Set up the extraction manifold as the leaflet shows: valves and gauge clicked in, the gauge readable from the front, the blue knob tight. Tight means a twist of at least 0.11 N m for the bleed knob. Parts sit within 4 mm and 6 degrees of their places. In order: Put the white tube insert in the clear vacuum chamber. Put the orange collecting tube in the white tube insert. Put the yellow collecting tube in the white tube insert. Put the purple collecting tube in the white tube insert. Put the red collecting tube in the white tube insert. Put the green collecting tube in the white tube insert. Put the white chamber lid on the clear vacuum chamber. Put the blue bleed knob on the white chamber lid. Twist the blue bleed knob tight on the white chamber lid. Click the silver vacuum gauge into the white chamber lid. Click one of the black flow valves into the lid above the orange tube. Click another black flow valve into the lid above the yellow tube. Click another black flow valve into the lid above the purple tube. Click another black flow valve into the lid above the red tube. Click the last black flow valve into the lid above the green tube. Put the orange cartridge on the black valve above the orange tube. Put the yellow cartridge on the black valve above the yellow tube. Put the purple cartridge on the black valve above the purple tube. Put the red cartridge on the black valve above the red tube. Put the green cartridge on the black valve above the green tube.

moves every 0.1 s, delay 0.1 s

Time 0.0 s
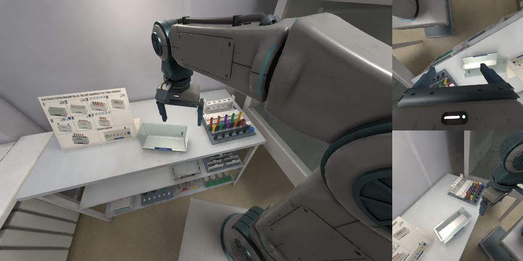C548 R494579334500600500402500518110e546521263

hold
B501500506
B505500520
B510500539
R499500500 B514501556
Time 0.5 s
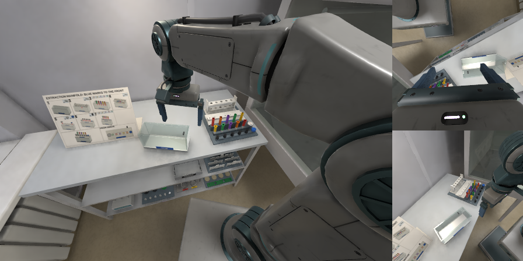C548 R494579334500600500402500518110e546521263

B516501565
B516501565
B515501557
B511501544
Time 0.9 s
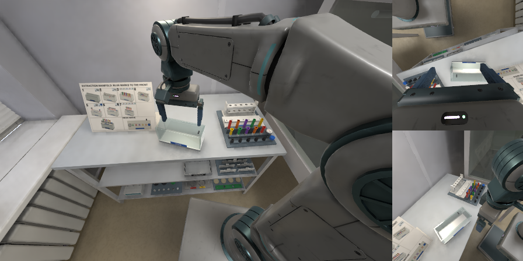C548 R494579333500600500402500518110e546521262

B507500525
hold
R501500500
hold
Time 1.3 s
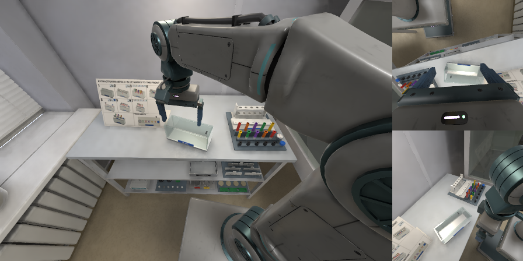C548 R494579333500600500402500518110e546521263

hold
hold
hold
hold
R510499507500500500460
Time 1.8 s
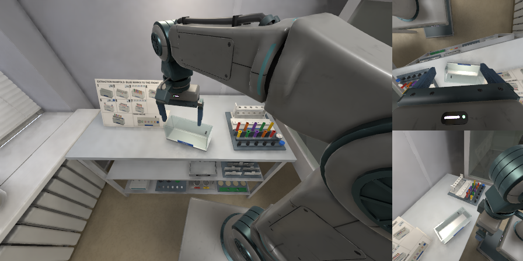C548 R494579333500600500402500518110e546521263

R521500515500502500460
R536507525500512500467
R546517531500522500500
R552523536500525500500
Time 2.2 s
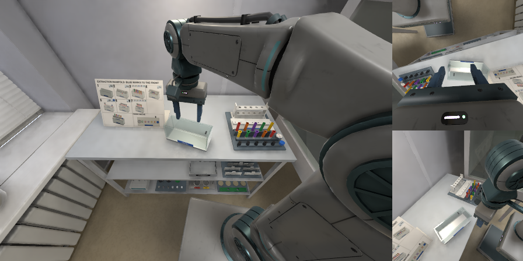C548 R502580339500600500403500524062e546521264

R553525537500523500500
R553526537500521500500
R553527537500520499500
R554527537501521499500
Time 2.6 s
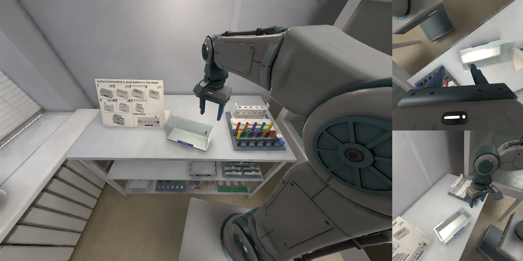C548 R523590354500600499416500555062e545522270

R554527537501521499500
R554526536501521500500
R553526537500520500500
R553526537500520500500
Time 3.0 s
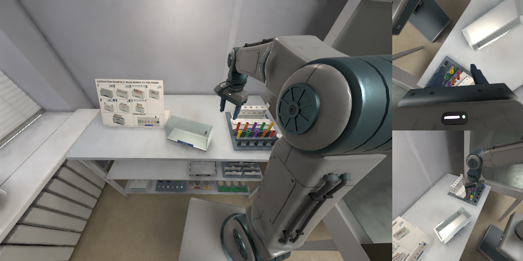C548 R546601369500600500436500577062e545524283

R553527537501521499500
R553527537501521499500
R553527537501521500500
R552528537501521500500
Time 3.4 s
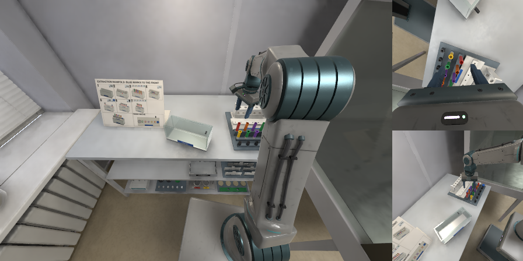C548 R567612384500600499461501592062e547531302

R552528536501522500500
R547530533500520500500
R541531529500517499500
R528528520501510499500
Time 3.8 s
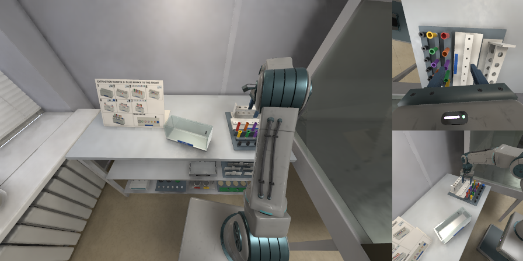C548 R589623398500600499491501600062e554544321

R514522511501504500500
R505512504
hold
hold
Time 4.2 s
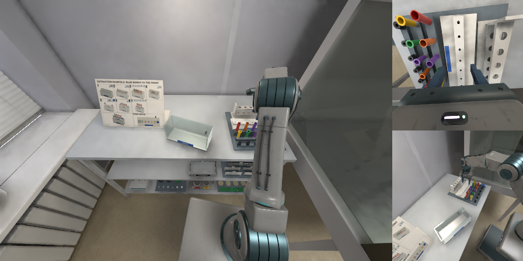C548 R597633404500600499500501600062e558552329

hold
hold
hold
hold
B505500500
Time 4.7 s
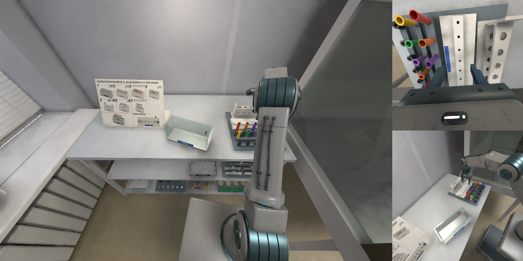C548 R597633404500600500500500600062e558552329

B517500500
B532500500
B540500501
R500501502 B537500501
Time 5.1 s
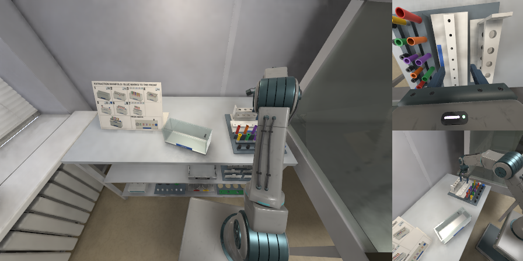C548 R597633404500600500500500600062e557551327

B523500501
hold
hold
hold
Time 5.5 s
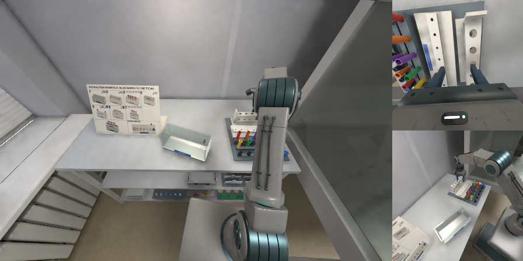C548 R597633404500600500500500600062e558552329

hold
hold
hold
R500500508 B500500500
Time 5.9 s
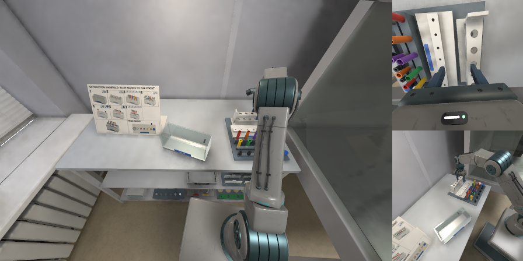C548 R597633404500600500500500600062e558552329

R500501517
R501502524
R501501525
R501501521
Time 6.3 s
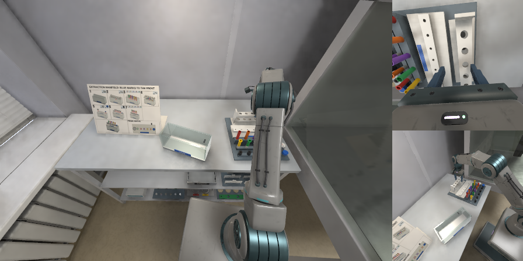C548 R597633411500600499500501600062e559556333

R501501515
R500500508
hold
hold
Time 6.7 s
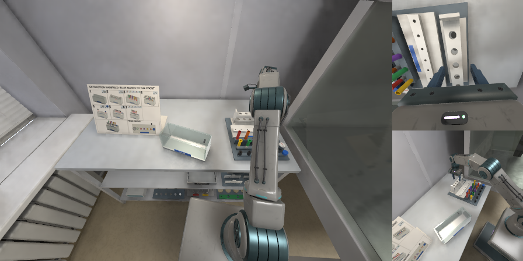C548 R597633417500600499500501600062e561563338

hold
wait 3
R501508497
R501516495
R500519496
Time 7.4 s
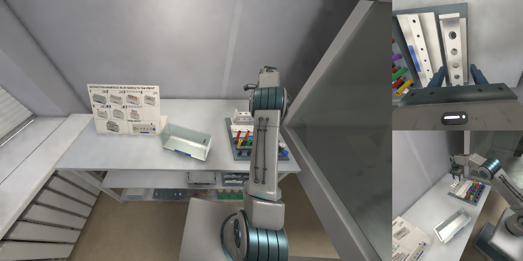C548 R597634416500600500500500600062e561563338

R499517498
R500511499
R500504500
hold
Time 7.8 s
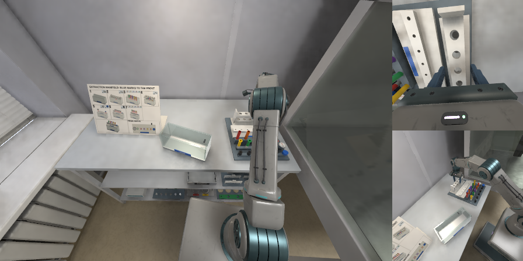C548 R597641415500600500500500600062e561563338

R500500500501500500460
R500500500500500500460
R500500500500500500460
R500500500500500500490
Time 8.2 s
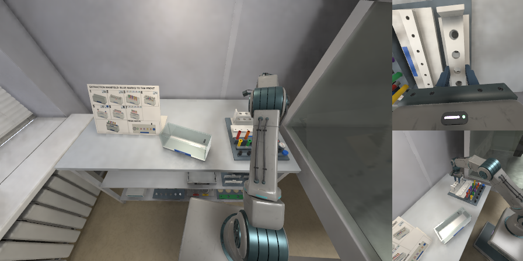C548 R597641415500600500500500600035e561563338

R500500500500500500490
R500500500500500500490
hold
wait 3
R495487498
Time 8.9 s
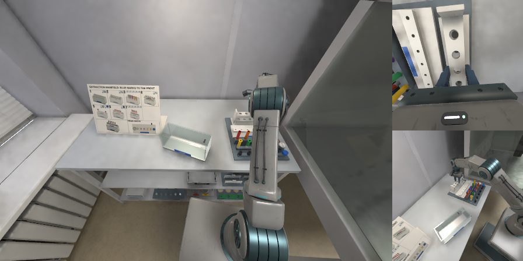C548 R597641415500600500500500600036e561563338

R487474496500501500500
R471465490500503499500
R456466485500505499500
R443471482500507500500
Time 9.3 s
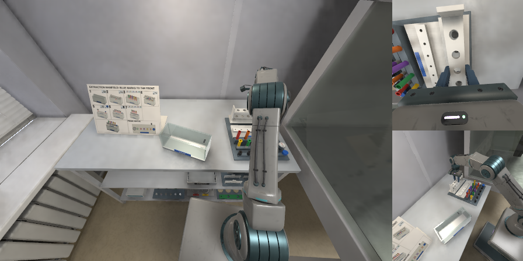C548 R589631413501600500503500600036e557558334

R437476480500508500500
R436481479499508500500
R436482478499507500500
R436483479500507501500
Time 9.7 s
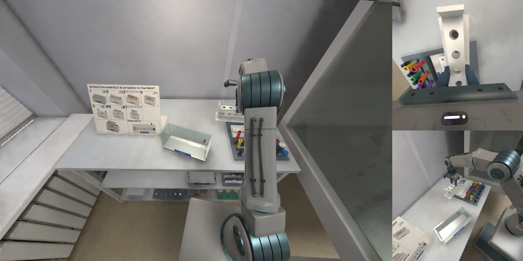C548 R564622405501600500514500599036e543545323

R435483479500507501500
R435483478500508500500
R436483478500507500500
R436482479500507500500
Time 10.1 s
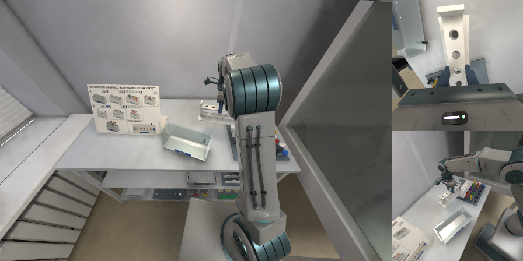C548 R537615396501600501524499597036e532538311

R437483479499508500500
R438486480500508500500
R443489481500507501500
R458495486500505501500
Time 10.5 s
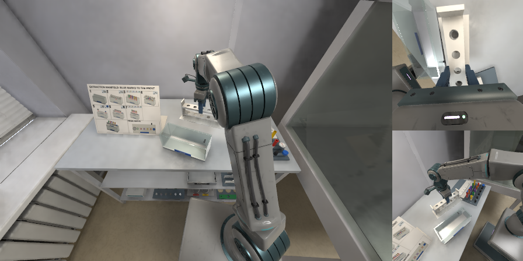C548 R511609387501600500535499594036e525535303

R473500491
R488502496
R496501498
R500500500
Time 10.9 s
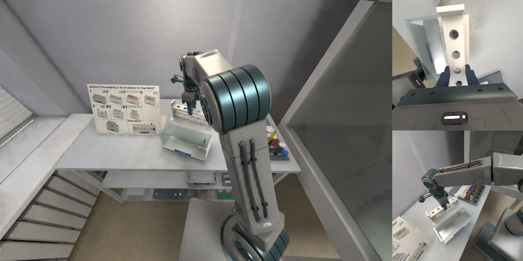C548 R501609384500600500538500593036e521535300

hold
hold
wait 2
R496499490
R492500479500499500500
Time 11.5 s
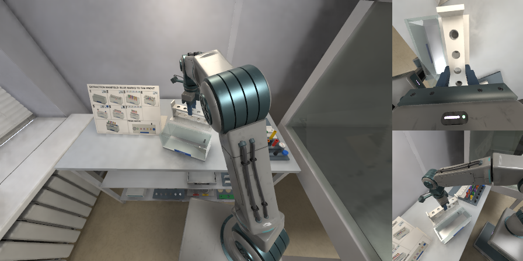C548 R501609384500600500538500593036e521535300

R488500469
R486500466500499500500
R486501466500499500500
R488501468
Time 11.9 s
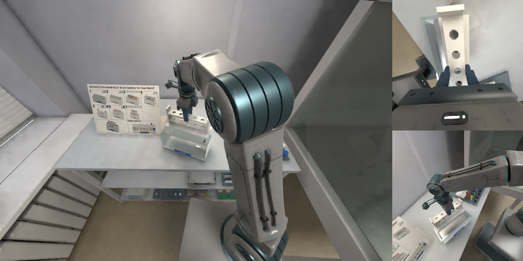C548 R496610372500600500537500593036e523531292

R492504477
R495506486499499500500
R497505494
hold
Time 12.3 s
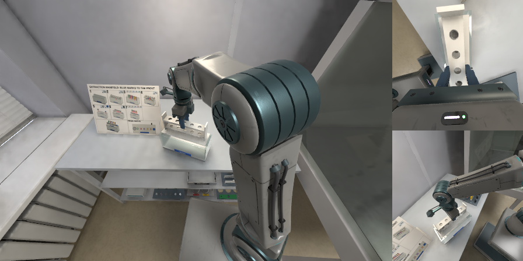C548 R493612363500600500536500593036e525528286

hold
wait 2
R500503501
R500508501
R500515500
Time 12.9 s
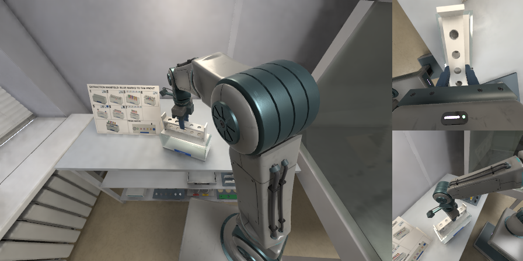C548 R492613363500600500535500594036e525528286

R500521500
R500529500
R500535500
R501538499
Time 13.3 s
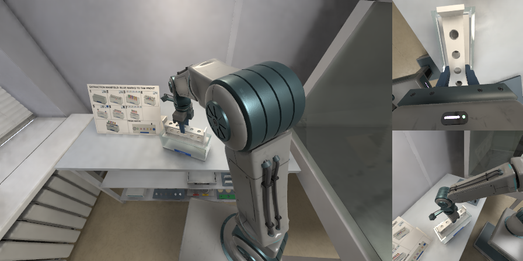C548 R492621363500600500535500594036e522529289

R501536499
R501530500
R500523500
R500516500
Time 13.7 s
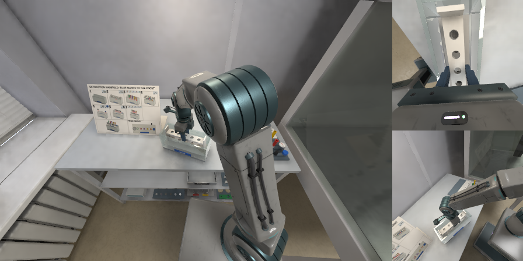C548 R492636363500600500535500594036e518532293

R500510499
hold
R501501499
hold
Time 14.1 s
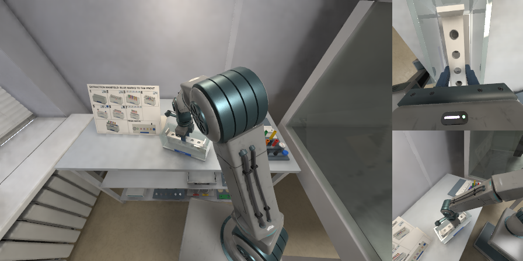C548 R492641363500600500535500594036e517534295

hold
R500499500500500500500
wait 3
R500500500500500500514
R500500500500500500510
hold
hold
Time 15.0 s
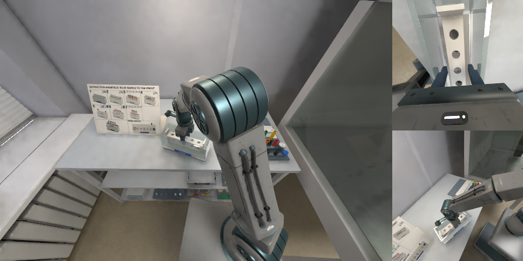C548 R492641363500600500535500594048e517534295

R500496500
R500485500
R500471500
R501457500
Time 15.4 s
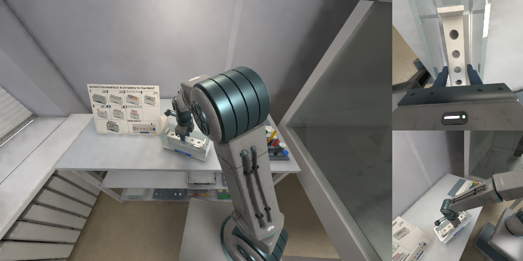C548 R492639363500600500535500594046e518533294

R507453501
R520458502
R535469504500498500500
R550482505500494500500
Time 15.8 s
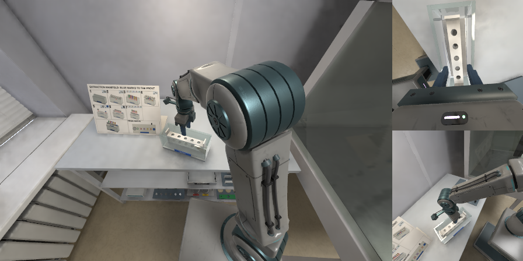C548 R495621364500600500535500594046e524529288

R560492506499491499488
R564500506499491499500
R564504506500491500500
R564505506500492500500
